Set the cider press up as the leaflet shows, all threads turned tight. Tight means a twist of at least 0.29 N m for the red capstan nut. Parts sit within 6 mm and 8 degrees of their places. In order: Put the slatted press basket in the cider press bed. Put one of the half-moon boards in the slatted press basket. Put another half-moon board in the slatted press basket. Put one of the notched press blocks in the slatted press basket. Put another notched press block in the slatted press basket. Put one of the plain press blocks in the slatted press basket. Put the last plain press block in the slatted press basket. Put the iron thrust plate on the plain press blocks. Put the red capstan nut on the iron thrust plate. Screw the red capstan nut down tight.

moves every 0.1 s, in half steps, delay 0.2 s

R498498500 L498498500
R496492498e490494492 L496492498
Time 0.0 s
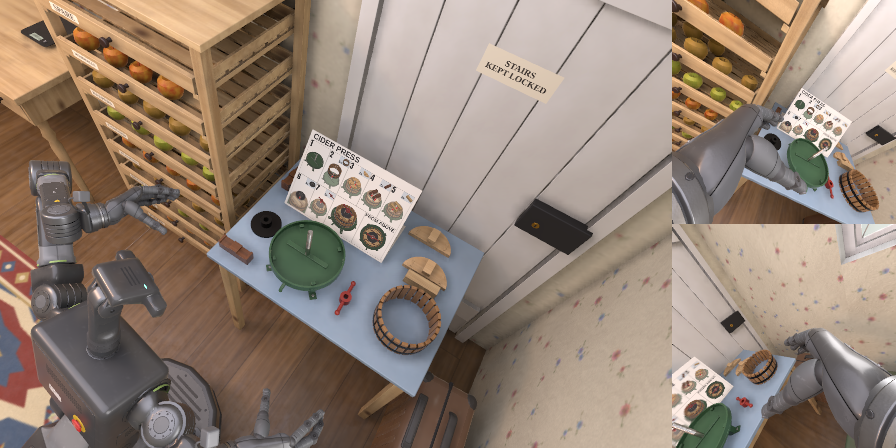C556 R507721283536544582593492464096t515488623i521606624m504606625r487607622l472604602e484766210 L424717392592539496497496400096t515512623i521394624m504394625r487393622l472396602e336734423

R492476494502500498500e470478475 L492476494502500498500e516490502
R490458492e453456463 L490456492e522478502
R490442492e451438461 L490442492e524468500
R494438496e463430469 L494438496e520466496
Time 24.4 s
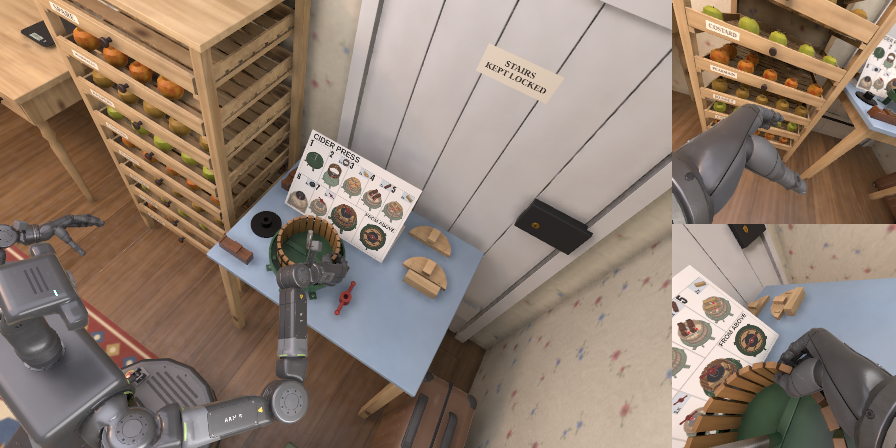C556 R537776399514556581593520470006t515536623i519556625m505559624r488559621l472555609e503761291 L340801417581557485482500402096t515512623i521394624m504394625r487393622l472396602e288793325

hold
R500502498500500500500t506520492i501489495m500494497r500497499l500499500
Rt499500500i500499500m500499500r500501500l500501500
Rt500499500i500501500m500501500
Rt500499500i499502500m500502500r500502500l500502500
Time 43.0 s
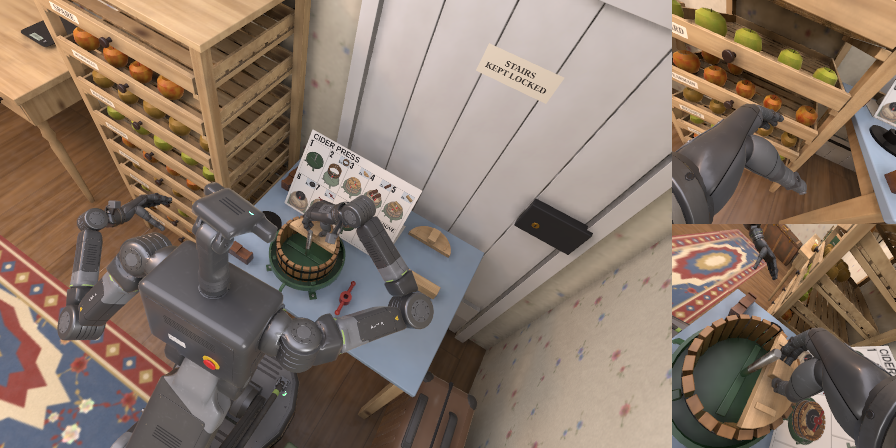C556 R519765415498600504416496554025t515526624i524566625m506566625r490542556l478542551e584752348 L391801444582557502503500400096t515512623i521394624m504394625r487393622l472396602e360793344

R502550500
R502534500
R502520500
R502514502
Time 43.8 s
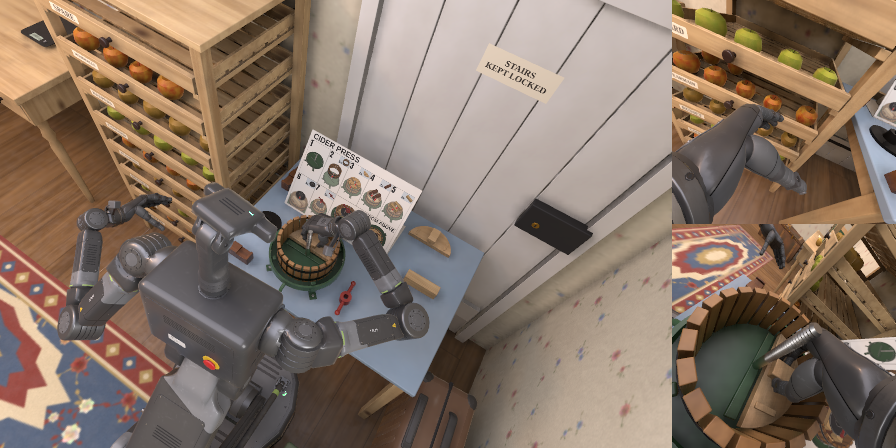C556 R519781415498600504416496554025t515526624i524566625m506566625r490542556l478542551e584760343 L391801444582557502503500400096t515512623i521394624m504394625r487393622l472396602e360793344

hold
hold
hold
hold
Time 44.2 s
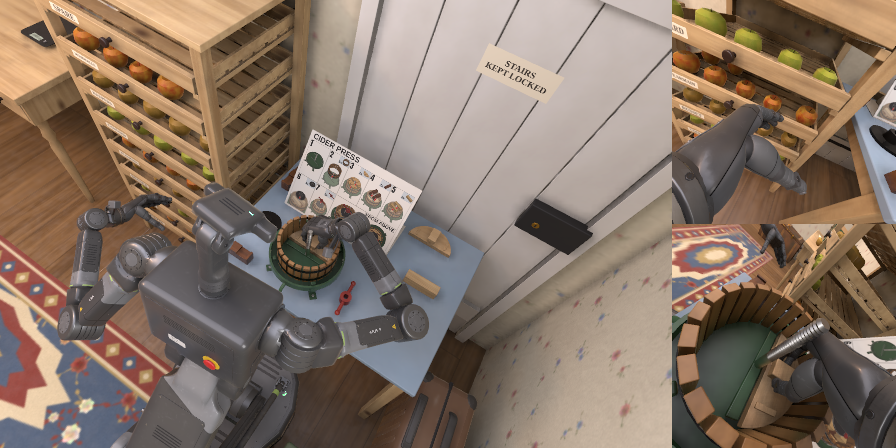C556 R519783415498600504416496554025t515526624i524566625m506566625r490542556l478542551e584761342 L391801444582557502503500400096t515512623i521394624m504394625r487393622l472396602e360793344

hold
R502504498t501508498i499496499m500496498
Rt499500500i500499500m500499500
Rt500499500i500501500m500501500
Rt500498500i500502500m500502500
R502502500t500498500i500503500m500502500
Rt500497500i500503500m500503500
Rt500496500i500503500m500503500
R502490500t500495500
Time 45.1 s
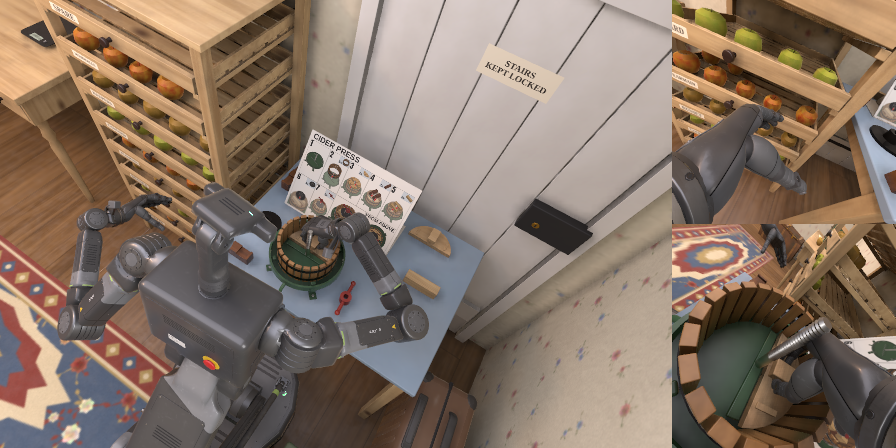C556 R519783415498600504416496554029t514524624i524569625m506569625r490542556l478542551e584761342 L391801444582557503503500400096t515512623i521394624m504394625r487393622l472396602e360793344

R502468500
R500448500t501498500m500501500r500499502l500499501
R500436500t501501500m500501500r500499504e506466516
R500436500i500501500l501498505e504464516
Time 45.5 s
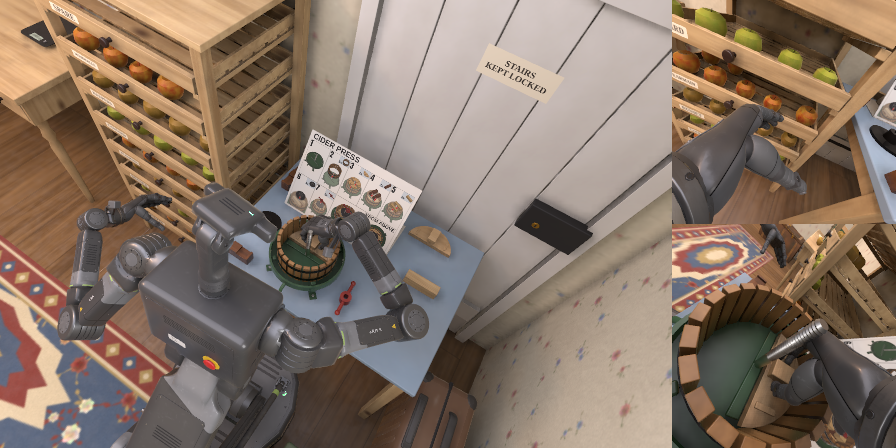C556 R519781415498600504416496554036t514520624i524571625m506571625r490542556l478542551e584761343 L391801444582557502503500400096t515512623i521394624m504394625r487393622l472396602e360793344

R502436500r500499506l501499503
R506436500498504502500t500499500i500502500m500502500l501498504
R516436498492508506500r500500504l501499503
R538432499482518514500t500497500i500503500m500503500r500500502
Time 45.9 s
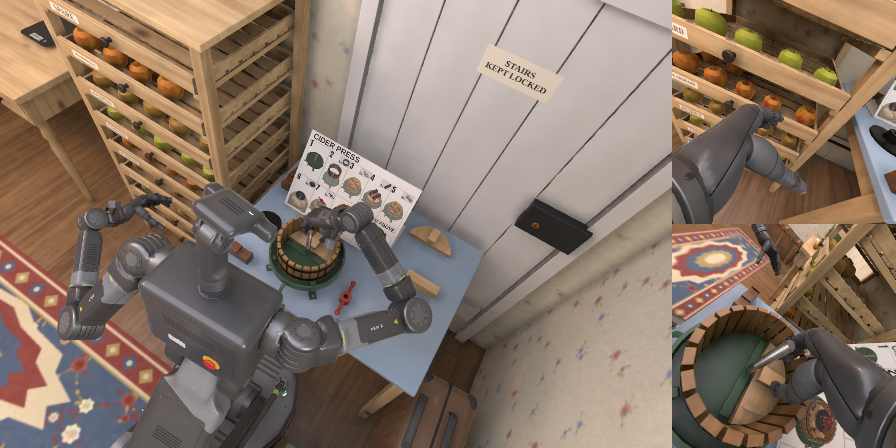C556 R519769415498600504416496554036t515521624i524572625m506572625r490541560l479540555e584754346 L391801444582557502503500400096t515512623i521394624m504394625r487393622l472396602e360793344

R564426497470532523500r500500502l500500502
R590422496459544531500t500496500i500504500m500503500
R602422492457550537500r500500502l500500501
R608424490459552543500t500496500i500503500m500503500l500500501
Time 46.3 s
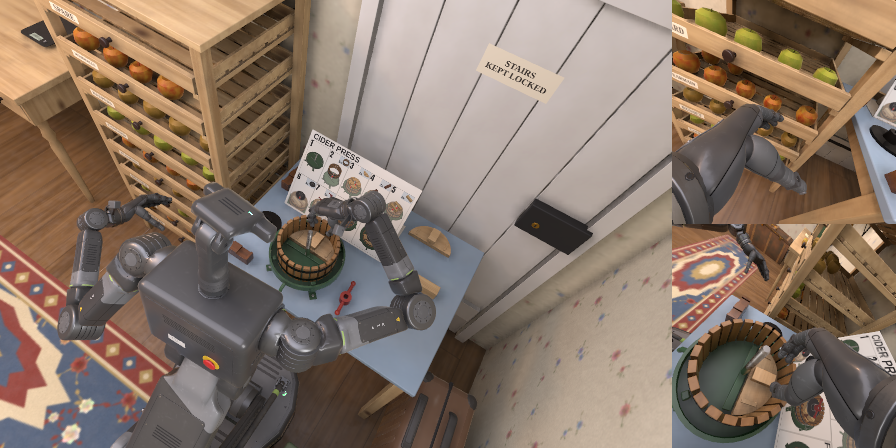C556 R525756414489599494423495564041t515519624i524575625m506575625r490541565l479539558e585748346 L391801444582557502503500400096t515512623i521394624m504394625r487393622l472396602e360793344

R610430488463552547500
R610436486469548549500m500502500
R610444486473548549500e515488448
R596458486479540544500
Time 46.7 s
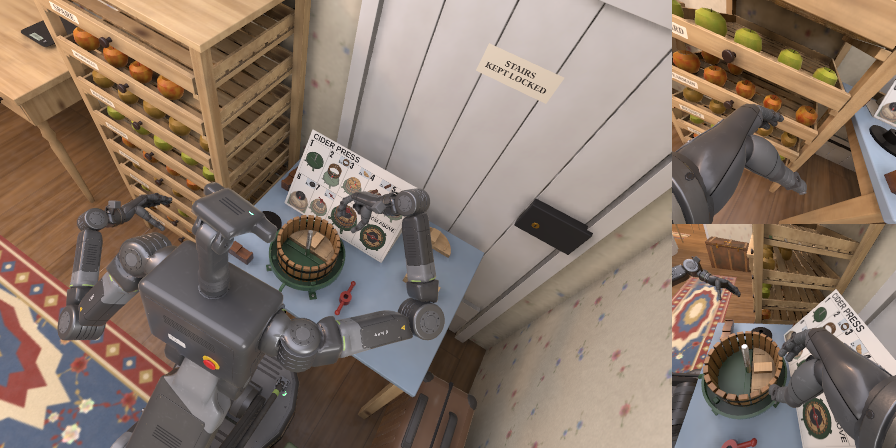C556 R544741411457588478450498586048t515515624i524578625m506578625r490541566l479539559e588744339 L391801444582557502503500400096t515512623i521394624m504394625r487393622l472396602e360793344

R576472487485532534500
R548486491492520522500
R524494496
hold
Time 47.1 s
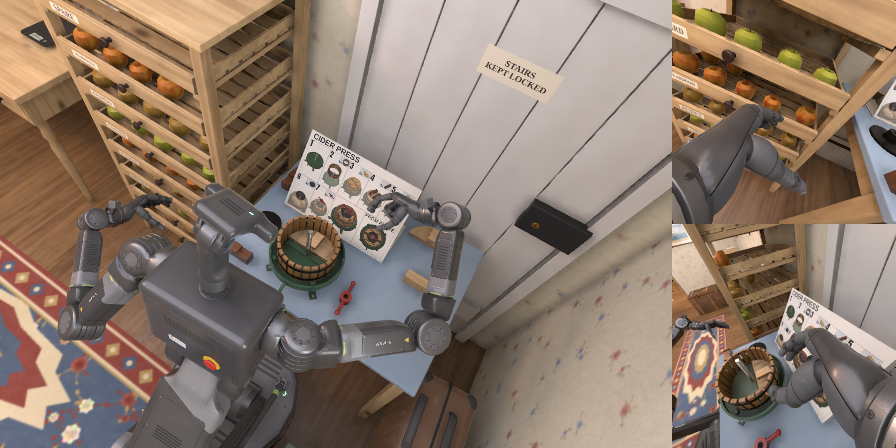C556 R561732409428567482476500597049t515514624i524579625m506579625r490541566l479539559e591743330 L391801444582557503503500400096t515512623i521394624m504394625r487393622l472396602e360793344

hold
hold
hold
hold
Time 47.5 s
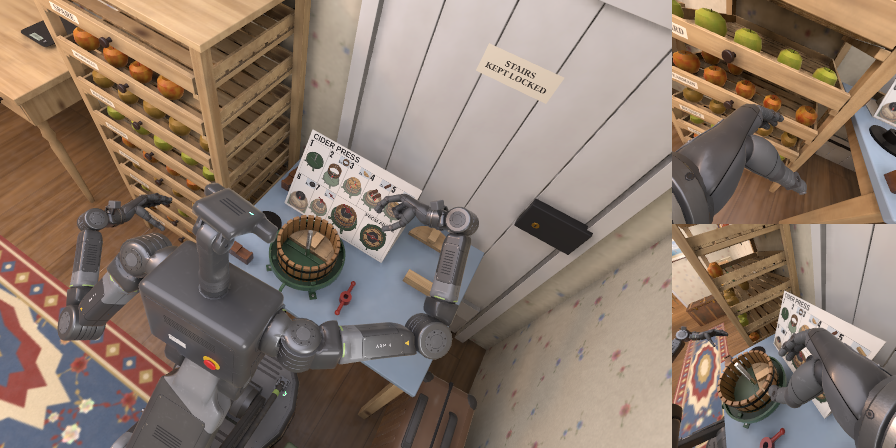C556 R564731408425564485480500598049t515514624i524579625m506579625r490541566l479539559e591743329 L391801444582557503503500400096t515512623i521394624m504394625r487393622l472396602e360793344

R498500500
R496500502
hold
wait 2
R500498498 L500498500
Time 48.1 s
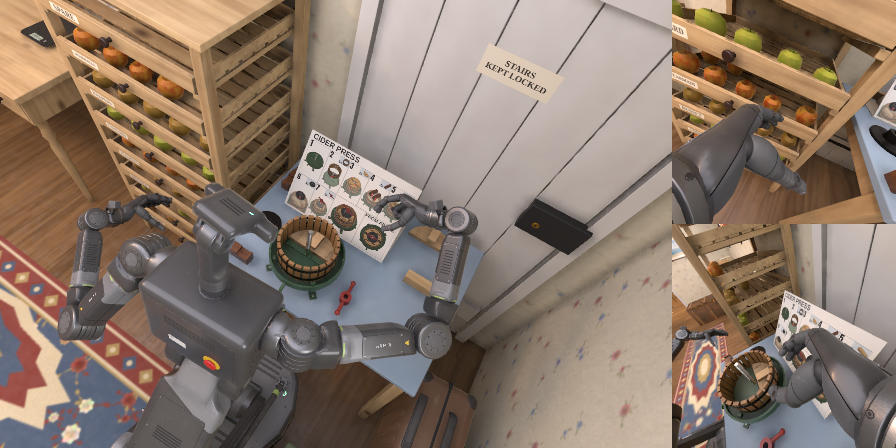C556 R564731408425564484480500598049t515514624i524579625m506579625r490541566l479539559e591743329 L391801444582557503503500400096t515512623i521394624m504394625r487393622l472396602e360793344

R500488498e496500504 L500490500e498492500
R498472496502500500500e492494510 L500474500e496480500
R498454498e486480516 L500458500502500500500e494466498
R498444498e482470518 L500448498e492458500
R498438498e482462522 L498440498e488452500
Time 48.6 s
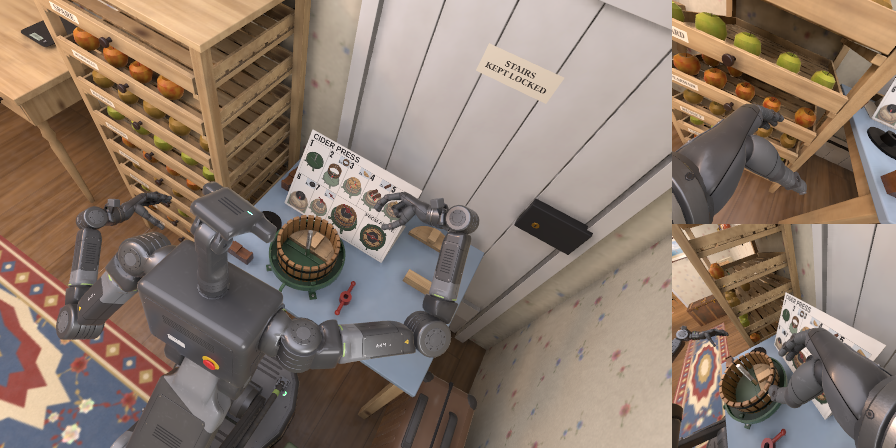C556 R564728408425564485480499598050t515514624i524579625m506579625r490541566l479539559e590743330 L391798444582557503503500400096t515512623i521394624m504394625r487393622l472396602e359792344

R500446500500500498500e484462516 L500446500e490454502
R500454502e484460512 L500452502e492456500
R502458502e486460508 L500456502e496458500
R500456502e486460508 L500456500e496456500
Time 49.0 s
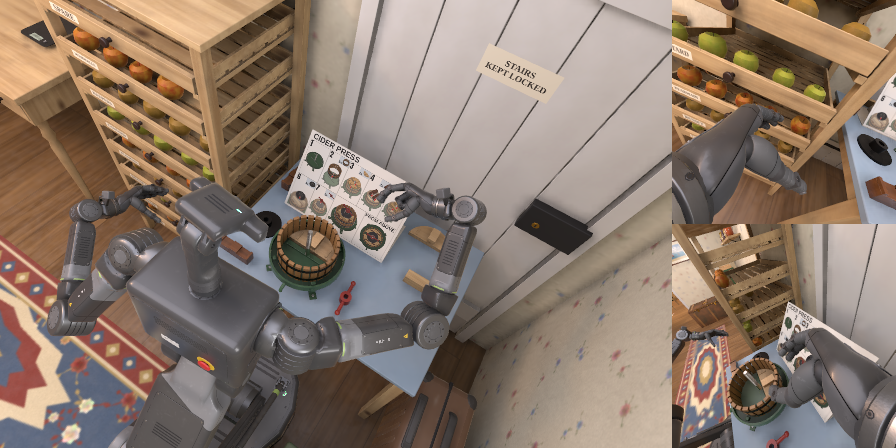C556 R563717407425565485480499598050t515514624i524579625m506579625r490541566l479539559e587736333 L391787444582557503503501400096t515512623i521394624m504394625r487393622l472396602e357783344

R502456500e486458508 L500456500e494456500
R500456502e486458510 L500454500e494456500
R502458502e486460510 L500456500e494456500
R502458504498500502500e484462512 L502456500e496456500
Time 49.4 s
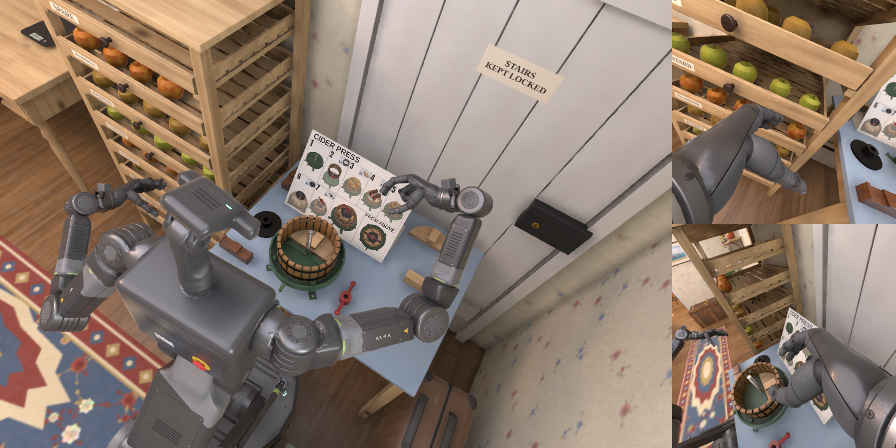C556 R563708408425565485480499598050t515514624i524579625m506579625r490541566l479539559e584728335 L391779444582557503503501400096t515512623i521394624m504394625r487393622l472396602e356775344

R502464504e484464510 L502462500498500500500e498456500
R502478504e486476508 L500476502e500464498
R502492502e490492508 L500490502
hold
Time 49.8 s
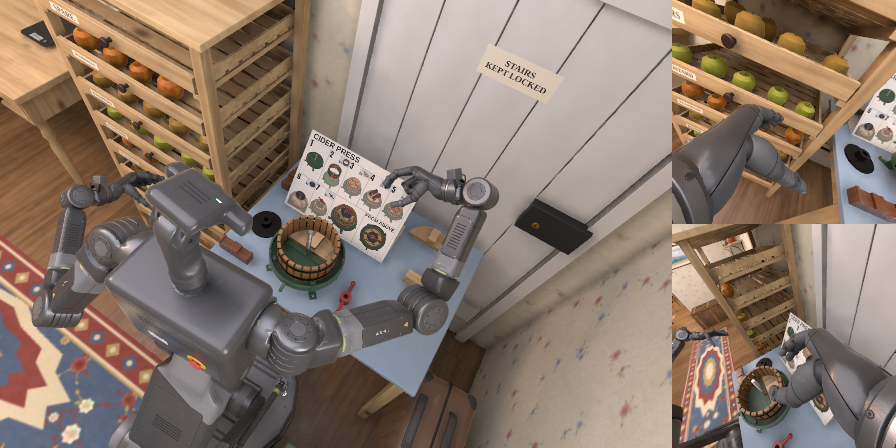C556 R564701408425564485480500598050t515514624i524579625m506579625r490541566l479539559e581720337 L391771444582557503503500400096t515512623i521394624m504394625r487393622l472396602e356766344

hold
R500496500
hold
R502498500
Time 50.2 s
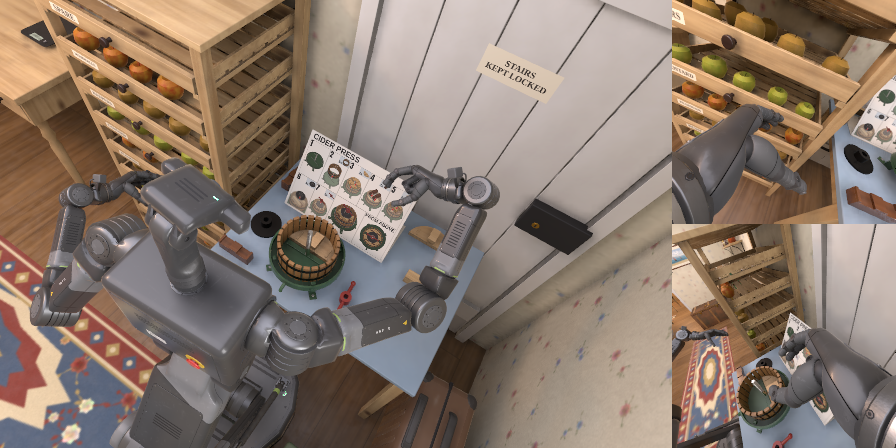C556 R564701408425564485480500598050t515514624i524579625m506579625r490541566l479539559e580720338 L391771444582557502503500400096t515512623i521394624m504394625r487393622l472396602e356764344

R518506506500512498500
R538516515500526498500
R560540521500544496500
R572564525498556496500
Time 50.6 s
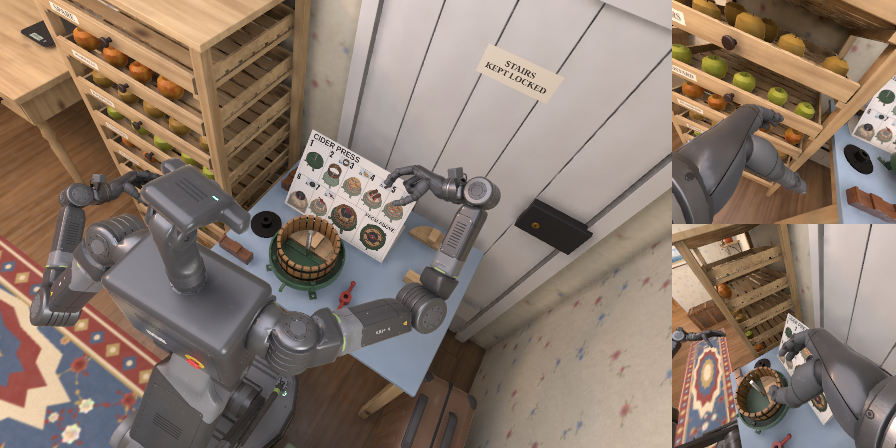C556 R566702409425565488484500599050t515514624i524579625m506579625r490541566l479539559e580720338 L391771444582557503503500400096t515512623i521394624m504394625r487393622l472396602e356764344

R577588528498564496500
R575598527498568496500
R570604525498570494500
R566606525498570494500
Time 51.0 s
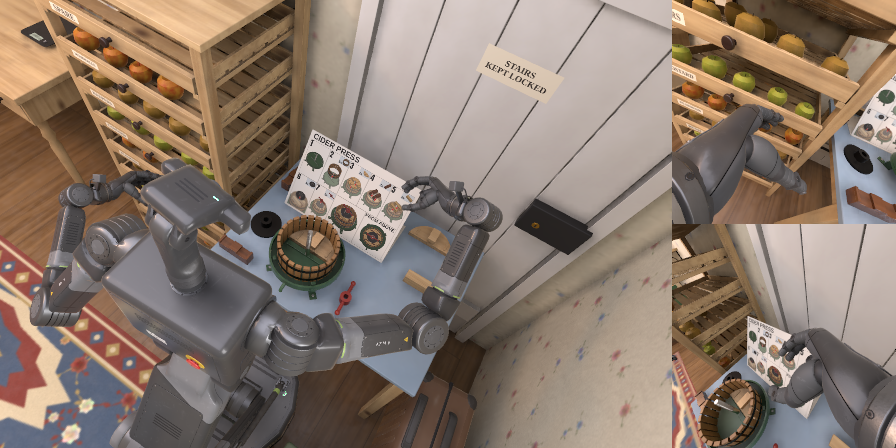C556 R579715415427566515521501598050t515514624i524579625m506579625r490541566l479539559e582726328 L391770444582557503503500400096t515512623i521394624m504394625r487393622l472396602e356764344

R562608525496570496500
R562610525496572496500
R559610527496572496500
R557612527496572496500
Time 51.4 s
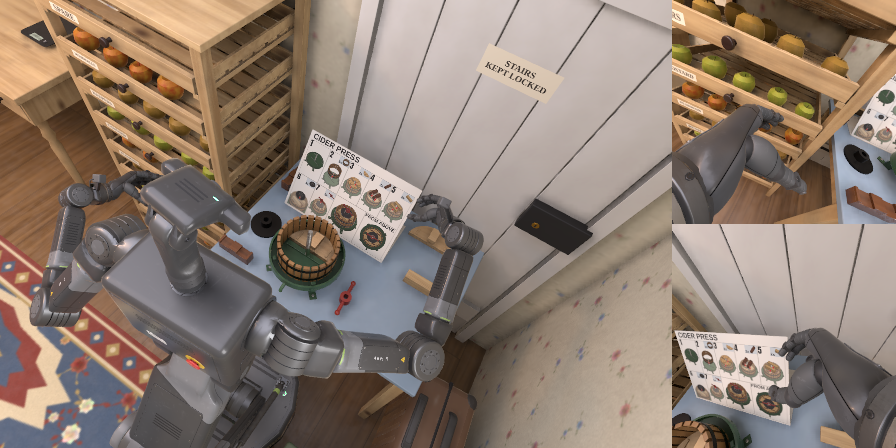C556 R593736420443569544563502578050t515514624i524579625m506579625r490541566l479539559e580735314 L391770444582557503503500400096t515512623i521394624m504394625r487393622l472396602e356764344

R557612529494572498500
R559610531494572500500
R561608533494572500500
R563608535494572500500
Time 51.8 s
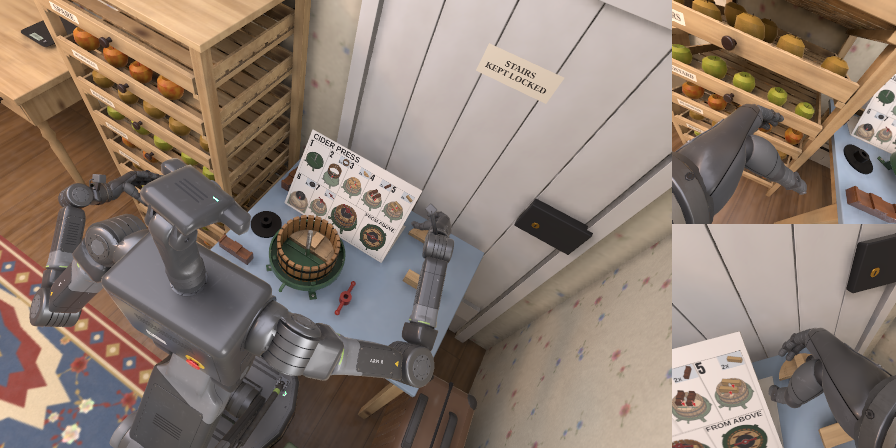C556 R605757426470572563591502540050t515514624i524579625m506579625r490541566l479539559e577743311 L391770444582557503503500400096t515512623i521394624m504394625r487393622l472396602e356764344

R565602537494570500500
R567590537494566500500
R559566533494554500500
R547540527496542500500
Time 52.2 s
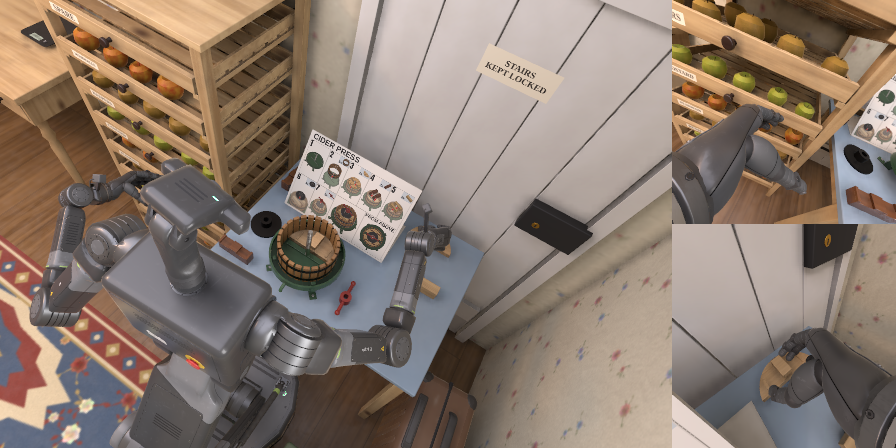C556 R619777432500574568600503496050t515514624i524579625m506579625r490541566l479539559e568753325 L391770444582557503503500400096t515512623i521394624m504394625r487393622l472396602e356764344

R530518519496526500500
hold
hold
hold
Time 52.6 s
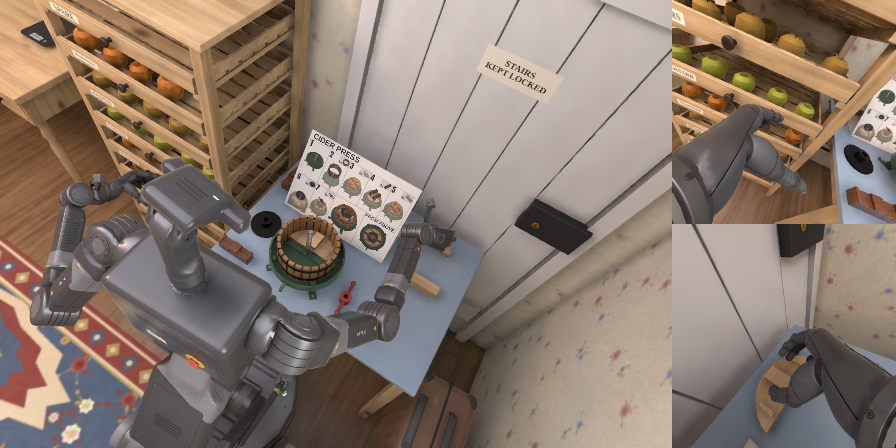C556 R628784436516575564596503472050t515514624i524579625m506579625r490541566l479539559e562753341 L391770444582557503503500400096t515512623i521394624m504394625r487393622l472396602e356764344

hold
R500518500502500502500t500501500
R500536500t500503500i500497500m500497500
R500552500t500504500i500499500m500498500r500500499
R502552500t500508500i500496500m500496499r500500498l500501499e494504506
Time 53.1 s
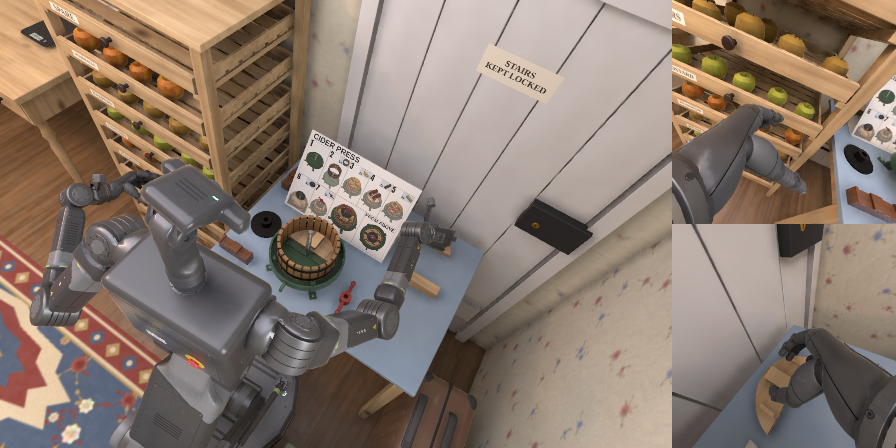C556 R628785436516575564596503472050t515514624i524579625m506579625r490541566l479539559e561753342 L391770444582557503503500400096t515512623i521394624m504394625r487393622l472396602e356764344

R500546500t500499500i500500501m500499500r500499500l500501500
R502532498t500504500i500497500m500497500r500499500
R500516500t500499501i500499500m500499501r500500501
Rt500505500i500497499m500498500
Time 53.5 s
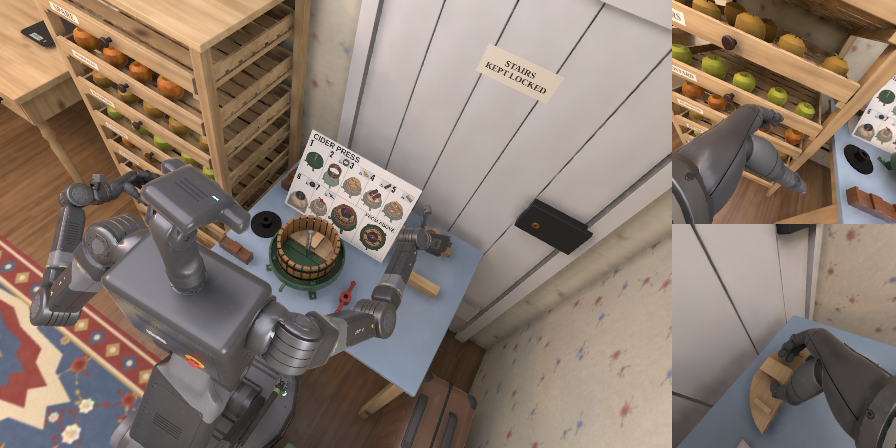C556 R628795436516575564596504472041t515520624i524576625m506576625r490541565l478539559e560754342 L391770444582557503503500400096t515512623i521394624m504394625r487393622l472396602e356764344

Rt500499500i500499500m501500500
R500502500t500502500i500497500m500497500
Rt500504500i500496500m500495500
Rt500504500i500495500
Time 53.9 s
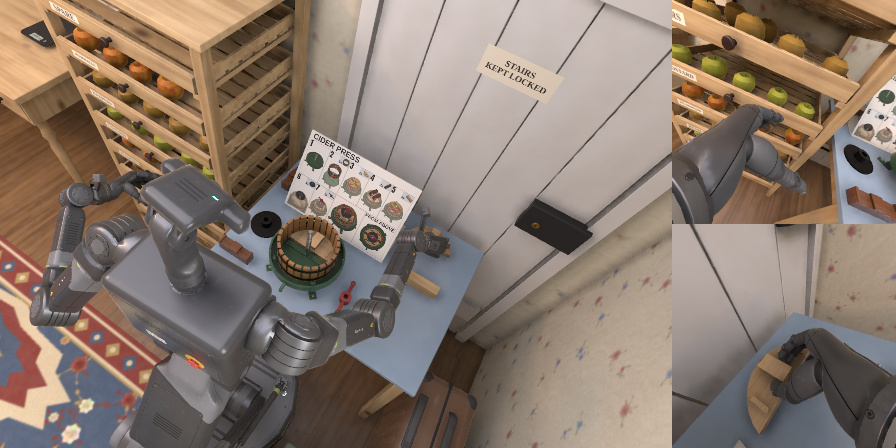C556 R628797436516575564596504472038t515521624i524574625m507574625r490540566l478540559e559754343 L391770444582557503503500400096t515512623i521394624m504394625r487393622l472396602e356764344

Rt500504500i500495500m500495500
Rt500504500i500501500m500495500
Rt500499500m500495500
Rm500495500
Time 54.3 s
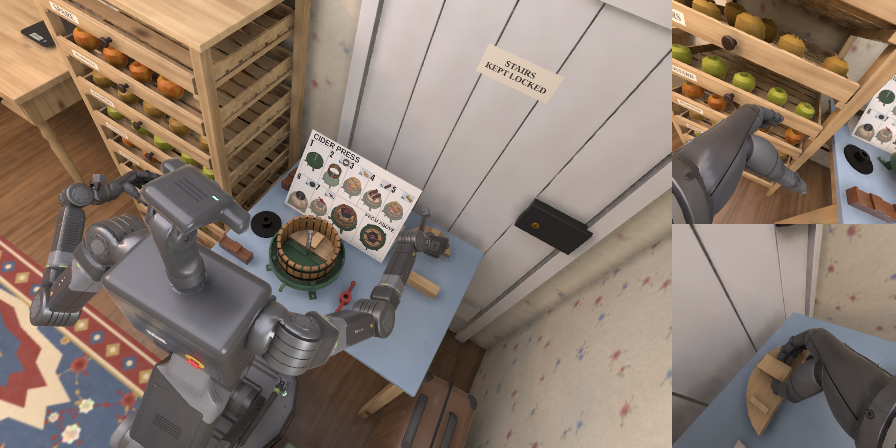C556 R628797436516575564596504472031t515524624i524570626m507569625r490540566l478540559e559754343 L391770444582557503503500400096t515512623i521394624m504394625r487393622l472396602e356764344

Rt500504499i500497499m500499499
Rt500512497i499494499m499497498r500500498l501500499
Rt501518496i499491499m499495498r500500497l501500497
Rt501517496m499493498
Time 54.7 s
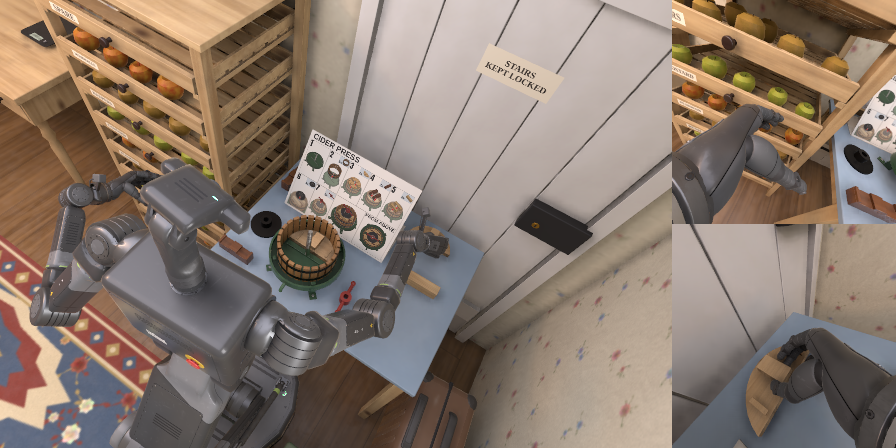C556 R628797436516575564596504472030t515523624i524570625m507566625r490540566l478540559e559754343 L391770444582557503503500400096t515512623i521394624m504394625r487393622l472396602e356764344

Rt501513497i500494499m500494498r500500497
R502500500t501510498i500495499m500495498r500500497l500500498
Rl500500498
Rr500500497l500501498
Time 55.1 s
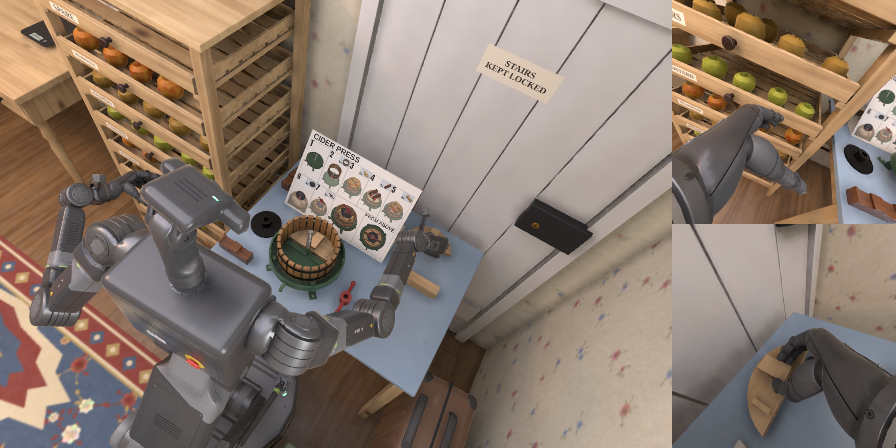C556 R628797436516575564596504472027t515526624i524569625m506567625r490540563l479540556e559754343 L391770444582557503503500400096t515512623i521394624m504394625r487393622l472396602e356764344

Rr500500497l500501498
hold
Rt502510498r500501497l500501498
R504500500
hold
Rr499501499l500501499
hold
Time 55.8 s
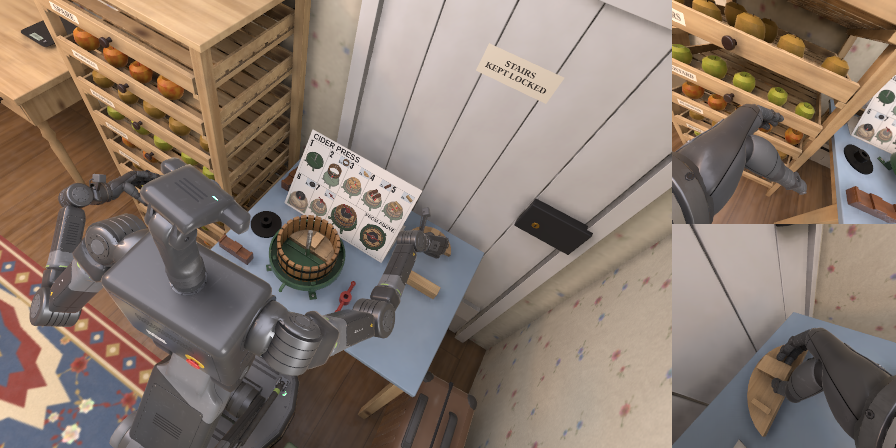C556 R628797436516575564596504472027t515526624i524569625m506567625r491541557l478541552e559754343 L391770444582557503503500400096t515512623i521394624m504394625r487393622l472396602e356764344

hold
R502480502r500502499
R500458500
R494440488500496500500
R485438470500492500500i499497499m500493498
R469440443500484500500t500510498m500492498e530514411
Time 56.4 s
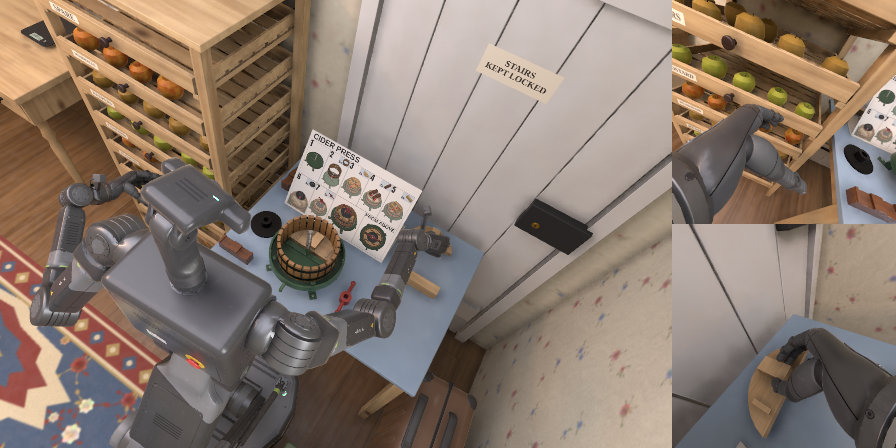C556 R628794436516575564596504472024t516527624i524566625m506567625r490543556l478542551e560754342 L391770444582557503503500400096t515512623i521394624m504394625r487393622l472396602e356764344

R456440421500478500500t500511497i500498499m500491497e534512381
R444448401500472500500t500512497i500497500m500490497e535506361
R438456395500472502500i500498500m500489496e529496357
R436464393500472502500t499512497i500498500m500488496e525482352
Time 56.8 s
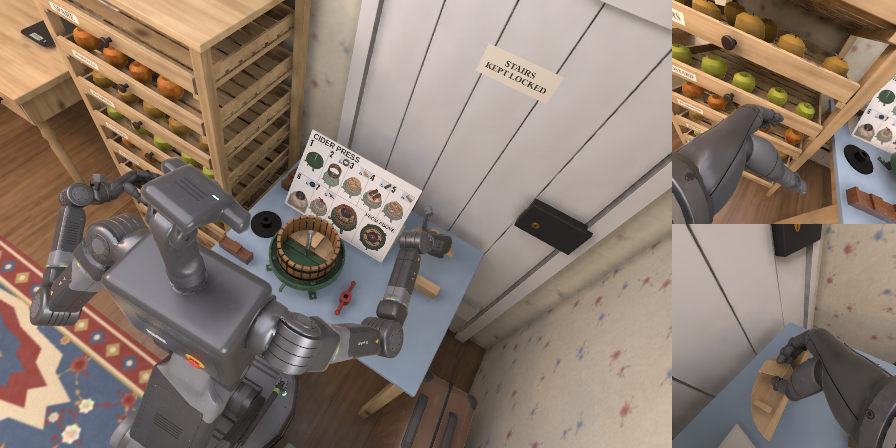C556 R623783427511575565598503480022t516529624i523563624m506568626r490543556l478542551e564756327 L391770445582557502503500400096t515512623i521394624m504394625r487393622l472396602e356764344

R436472393500472502500e521466354
R436482393500474500500e513452354
R434492393500478500500
R432504393500486500500
